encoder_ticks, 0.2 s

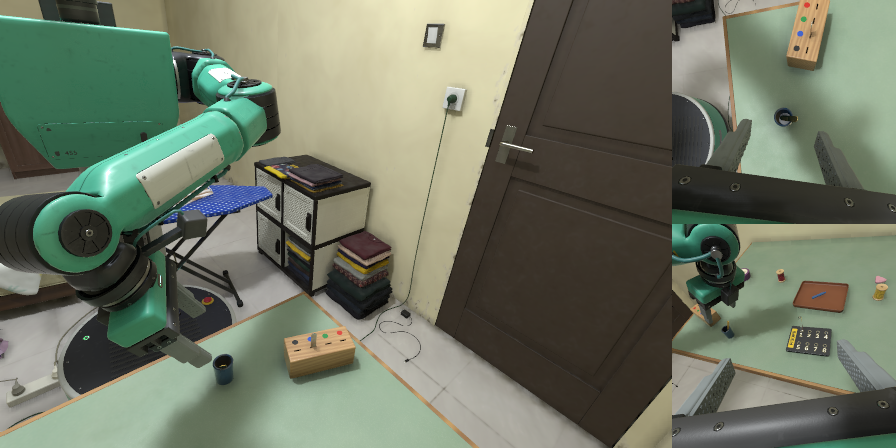R joints 28 40 -12 129 -129 77 13, 585 -225 244, 72 45 -53, 52 -86 -3, 110. L joints 88 -1 -99 49 -101 106 -53, 710 50 121, -7 48 -87, 97 -16 -16, 68. Torso joints 593. Camera 1059 7 463, -72 52 -46, 55 83 9
2363,2503,1911,3517,584,2922,2192,110,3051,2033,917,2606,901,3257,1450,68,593

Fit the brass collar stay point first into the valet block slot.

2363,2503,1912,3518,585,2921,2192,110,3036,2023,894,2591,886,3254,1416,68,593
